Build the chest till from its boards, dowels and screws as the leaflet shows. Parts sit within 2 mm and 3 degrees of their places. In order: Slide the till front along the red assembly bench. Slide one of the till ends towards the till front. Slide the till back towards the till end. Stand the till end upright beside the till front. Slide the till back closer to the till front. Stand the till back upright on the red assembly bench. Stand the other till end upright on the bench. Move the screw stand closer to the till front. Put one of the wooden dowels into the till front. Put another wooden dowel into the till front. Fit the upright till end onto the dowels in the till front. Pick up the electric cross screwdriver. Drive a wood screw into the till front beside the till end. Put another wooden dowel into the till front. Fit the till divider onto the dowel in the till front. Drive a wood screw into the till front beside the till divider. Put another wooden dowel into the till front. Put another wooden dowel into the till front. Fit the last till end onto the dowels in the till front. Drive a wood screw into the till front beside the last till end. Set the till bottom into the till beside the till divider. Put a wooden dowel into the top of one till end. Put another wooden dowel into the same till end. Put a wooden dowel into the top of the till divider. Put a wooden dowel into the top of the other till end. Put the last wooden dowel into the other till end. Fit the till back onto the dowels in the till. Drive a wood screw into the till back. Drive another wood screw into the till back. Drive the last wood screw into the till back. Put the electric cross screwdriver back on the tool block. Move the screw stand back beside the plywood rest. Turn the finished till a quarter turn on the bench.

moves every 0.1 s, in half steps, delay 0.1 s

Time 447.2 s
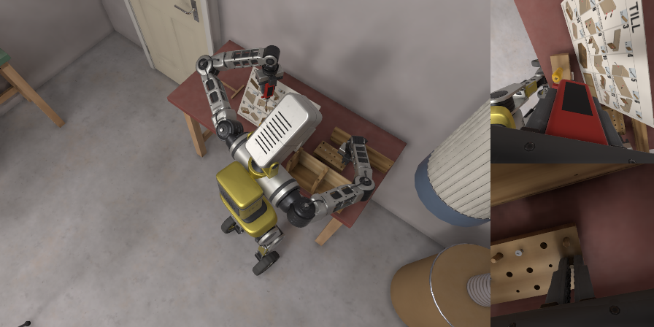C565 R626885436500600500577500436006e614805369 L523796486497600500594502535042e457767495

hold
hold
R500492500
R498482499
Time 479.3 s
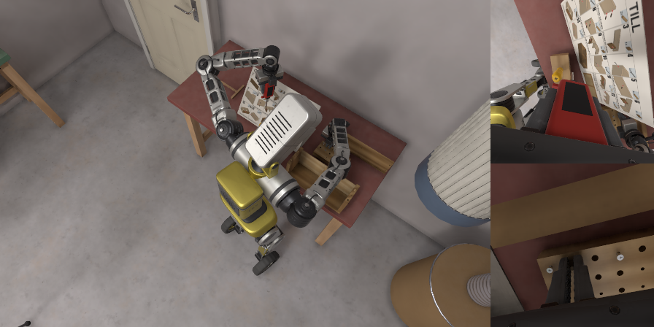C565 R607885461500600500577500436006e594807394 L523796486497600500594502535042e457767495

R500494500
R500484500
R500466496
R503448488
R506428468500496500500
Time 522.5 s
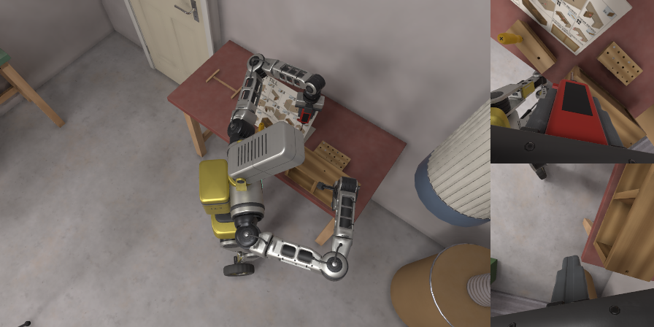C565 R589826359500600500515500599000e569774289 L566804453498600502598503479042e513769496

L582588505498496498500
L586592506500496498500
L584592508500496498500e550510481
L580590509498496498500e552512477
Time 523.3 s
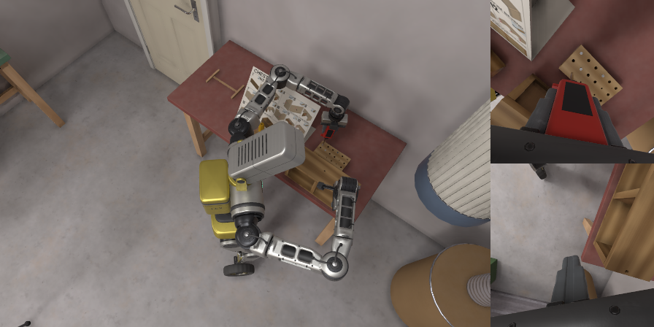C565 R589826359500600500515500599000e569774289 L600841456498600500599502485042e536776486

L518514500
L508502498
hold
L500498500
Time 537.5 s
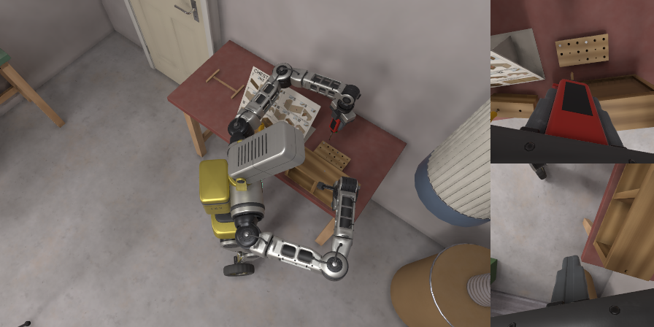C565 R589826359500600500515500599000e569774289 L601819454499600499545500411042e537771485

L511614554500514498500
L509608546500512500500
L509582534500510500500
L506552520500508500500
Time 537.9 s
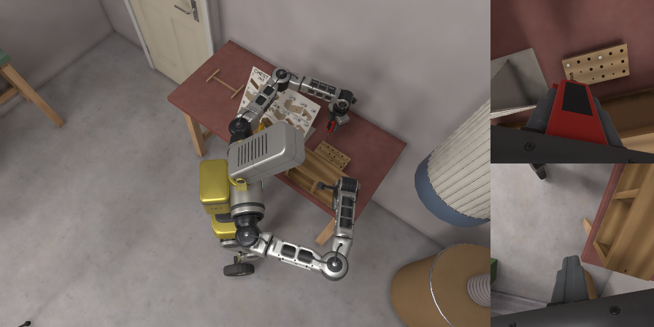C565 R589826359500600500515500599000e569774289 L603840464499600500537500407042e535779487

L504524510
L502508502
hold
hold
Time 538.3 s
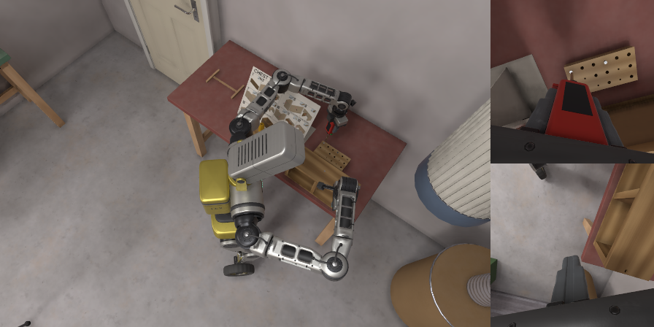C565 R589826358500600500515500599000e569774289 L604846466499600500534500406042e536782487

hold
L494504498502498498500
L490510498502494498500
L492514500
L498516500
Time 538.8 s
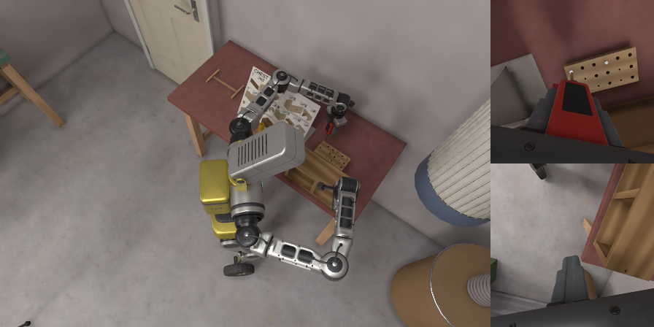C565 R589826358500600500515500599000e569774289 L603847465500600501536501407042e535782488

L500516500
L500512498
L498508500e498494500
L500508502
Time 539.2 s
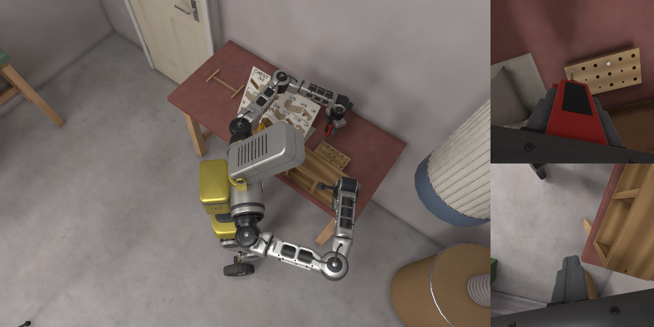C565 R589826358500600500515500599000e569774289 L602850465500600501537501407042e535783488

L498508502
hold
L498504498
hold
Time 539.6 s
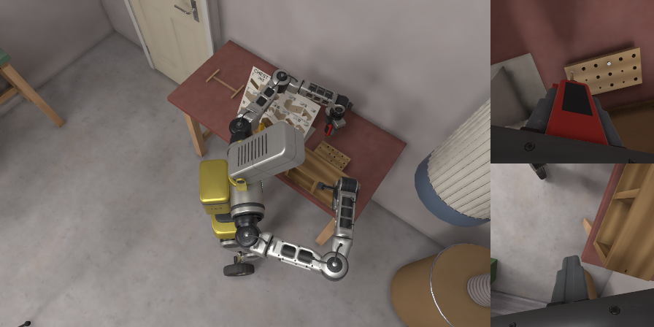C565 R589826358500600500515500599000e569774289 L602850466500600501537500407042e535783488

L500506498
L502506500
L502506502
L500506504
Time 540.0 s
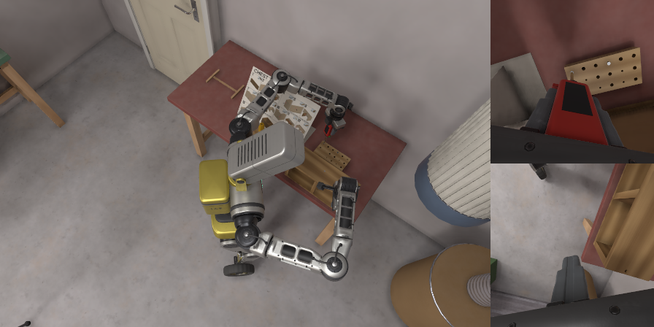C565 R589826358500600500515500599000e569774289 L602850465500600501537501407042e535783488

L500506502
L498504500
L498496498
L500488500
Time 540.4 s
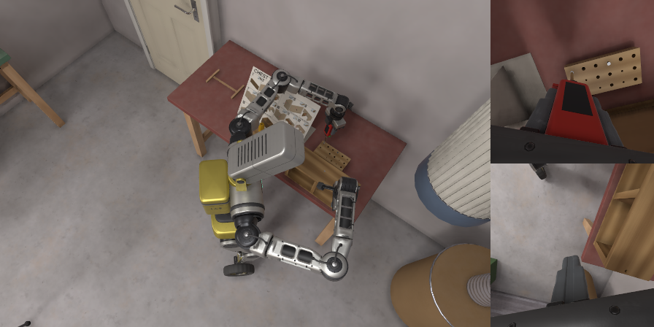C565 R589826358500600500515500599000e569774289 L602850465500600501537501407042e535783488

L500474500
L498464500
L498462498
L498468498
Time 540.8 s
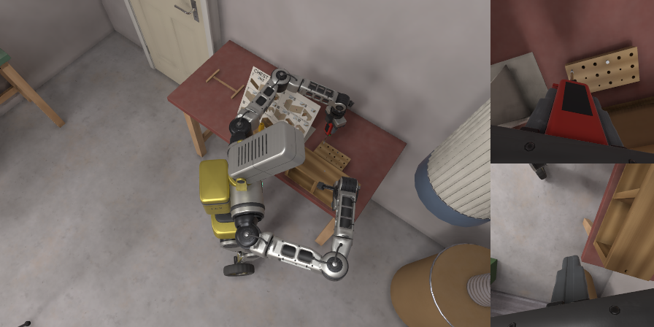C565 R589826358500600500515500599000e569774289 L602846466500600501537501407042e534781488

L500478500
L500488500
L500494500
hold
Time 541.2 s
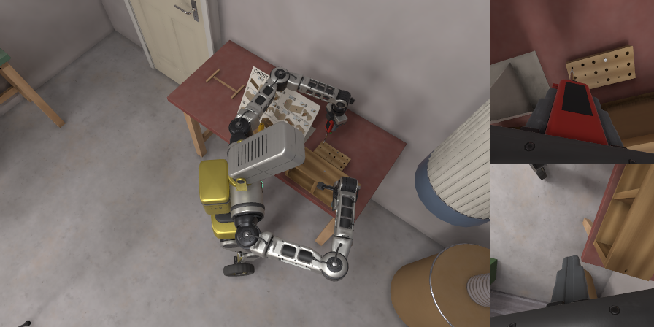C565 R589826358500600500515500599000e569774289 L602841465500600501537501407042e534780488

hold
L492478496
L482454490
L472424481
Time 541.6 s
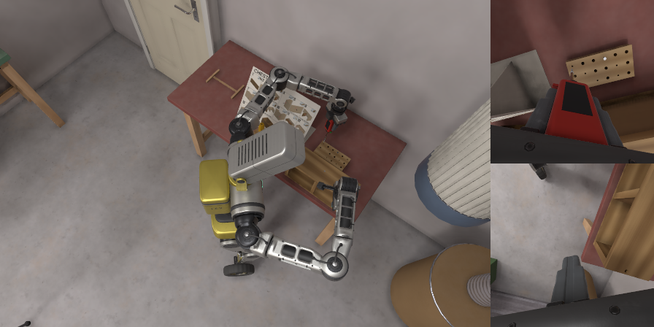C565 R589826359500600500515500599000e569774289 L600836465500600501537501407042e532779489

L462402475e476464508
L454390475e472460509
L452386475e474464506
L451388471e484466500
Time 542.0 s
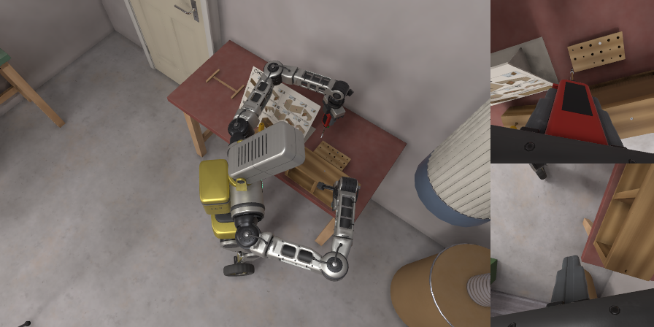C565 R589826358500600500515500599000e569774289 L591813459500600501537500407042e527771491

L447394463e488464496
L435420453
L421448445
L411476434
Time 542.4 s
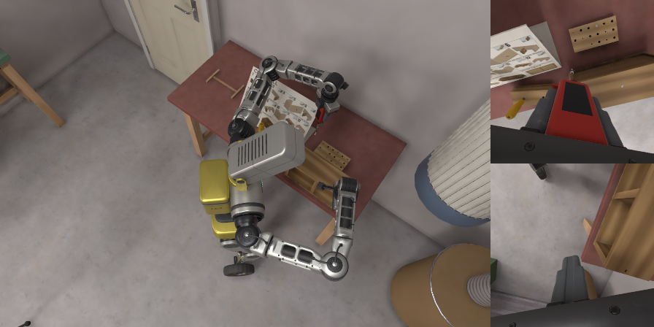C565 R589826358500600500515500599000e569774289 L576796449500600501537501407042e523765491

L409496424
L421520429
L439538441e494498502
L463542463e496502504
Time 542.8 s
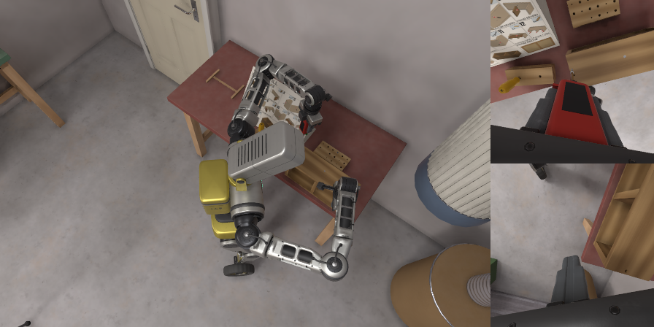C565 R589826358500600500515500599000e569774289 L561798436500600501537501407042e521765492

L484534482e500508504
L494522494e500506502
L500508498
L500500498
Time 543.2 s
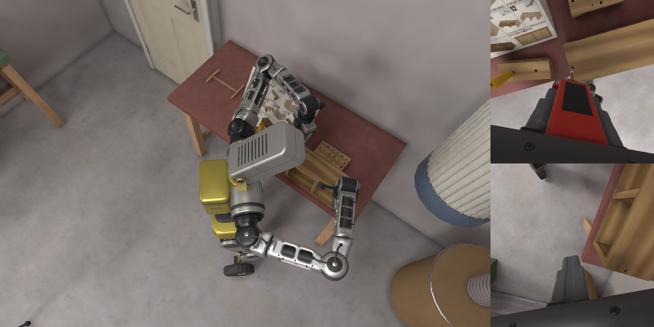C565 R589826359500600500515500599000e569774289 L557805432500600501537501407042e521765492

hold
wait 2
L500504500
L500508500
L500514500
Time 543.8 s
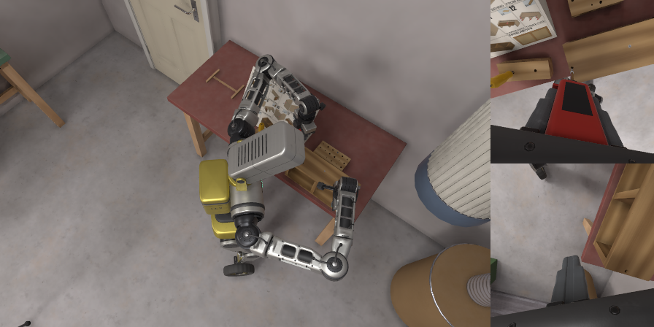C565 R589826358500600500515500599000e569774289 L557805432500600501537501407042e521766492

L500518500
L500516500
L498514500
L498510498
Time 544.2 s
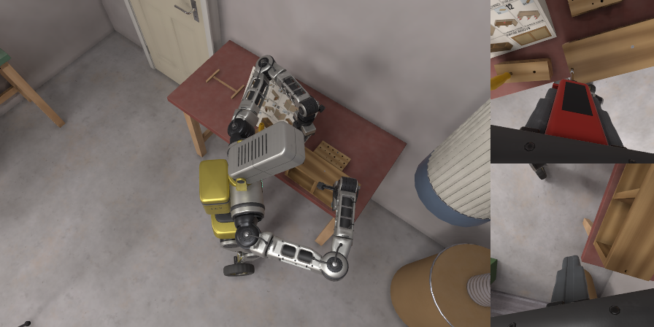C565 R589826358500600500515500599000e569774289 L557809432500600501537501407042e521767493

L500506500
L502502500
hold
hold
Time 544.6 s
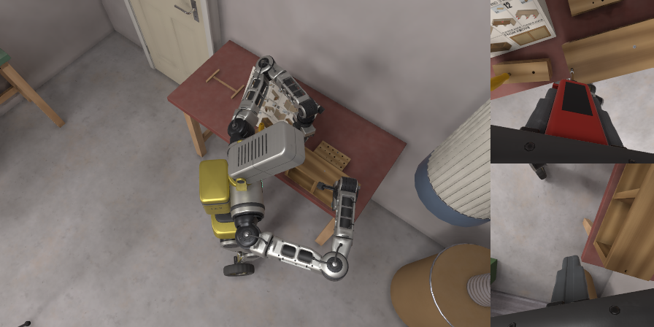C565 R589826358500600500515500599000e569774289 L557811432500600501537501407042e521768493

hold
L500502500
L500506500
L498510500
